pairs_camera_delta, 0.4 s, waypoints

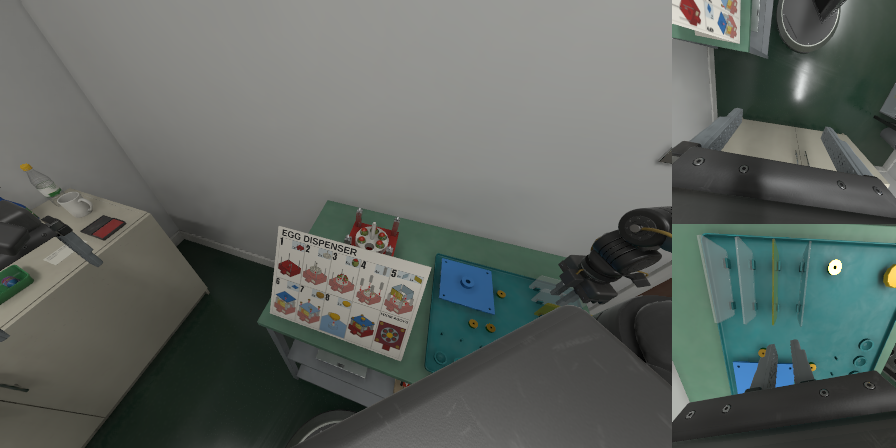R 615 200 675, 0 69 73, -7 73 -68, 20. L -403 95 343, 0 69 73, -39 67 -63, 110. Base. Camera 776, 0 -69 -73

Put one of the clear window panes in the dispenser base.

R: position x=+55 y=+50 z=-19 rotation rx=+0.0 ry=+10.0 rz=+10.4 | L: position x=+0 y=+0 z=+0 | base forward=+0 left=+0 turn_left=+0.0
